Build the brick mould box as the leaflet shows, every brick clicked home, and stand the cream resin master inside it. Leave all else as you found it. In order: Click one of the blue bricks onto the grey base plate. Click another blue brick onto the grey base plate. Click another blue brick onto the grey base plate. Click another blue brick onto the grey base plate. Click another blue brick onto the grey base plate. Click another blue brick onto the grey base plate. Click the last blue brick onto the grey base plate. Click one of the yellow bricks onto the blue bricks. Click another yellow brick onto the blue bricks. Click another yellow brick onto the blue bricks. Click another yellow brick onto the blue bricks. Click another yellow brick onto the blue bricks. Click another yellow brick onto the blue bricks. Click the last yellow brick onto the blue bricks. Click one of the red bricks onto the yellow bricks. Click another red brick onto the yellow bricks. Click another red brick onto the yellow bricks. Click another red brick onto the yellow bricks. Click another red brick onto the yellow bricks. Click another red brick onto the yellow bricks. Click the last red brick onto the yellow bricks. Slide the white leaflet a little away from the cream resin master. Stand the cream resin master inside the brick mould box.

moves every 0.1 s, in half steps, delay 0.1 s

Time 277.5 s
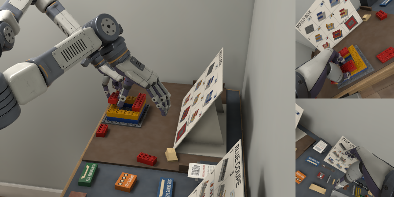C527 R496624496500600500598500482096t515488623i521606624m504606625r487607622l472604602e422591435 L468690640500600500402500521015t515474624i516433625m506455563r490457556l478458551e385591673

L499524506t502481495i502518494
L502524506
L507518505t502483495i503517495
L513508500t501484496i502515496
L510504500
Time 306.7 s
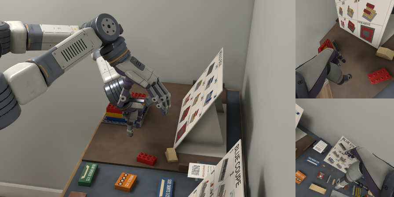C527 R496624496500600500598500482096t515488623i521606624m504606625r487607622l472604602e422591435 L491692576500600501462501408027t515483624i515424625m506457574r490460566l478461559e449625629

L536524423500508500500
L531520437499506498500
L524518453499506498500
L513520474
L504524489
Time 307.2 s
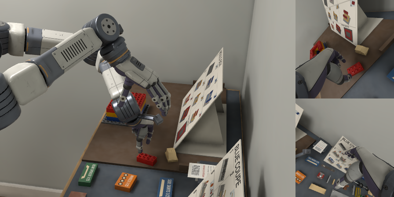C527 R496624496500600500598500482096t515488623i521606624m504606625r487607622l472604602e422591435 L499697560500600501456501410027t515483624i515424625m506457574r490460566l478461559e455629611

L500516500
hold
hold
hold
L500514500498500501500
L500526500
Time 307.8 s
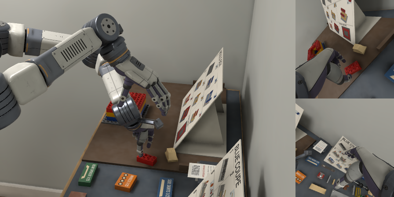C527 R496624496500600500598500482096t515488623i521606624m504606625r487607622l472604602e422591435 L499700560501600501456501410027t515483624i515424625m506457574r490460566l478461559e455631609

L498534501
L500532500t500495500i500505500e498510494
L500524500i500510500
L500512500i500504500
Lt500496500i500504500
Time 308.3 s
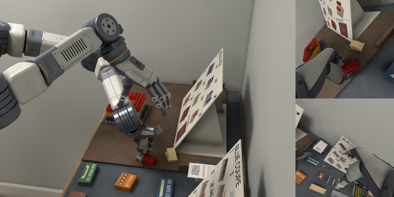C527 R496624496500600500598500482096t515488623i521606624m504606625r487607622l472604602e422591435 L499707560500600500456500410022t515480624i515428625m506457574r490460566l478461559e454634608

L500500500t500496500i500503500
hold
Lt500495499i500505499
Lt501481495i502518495m500500497r500500497l501499498
Lt503470489i505529488
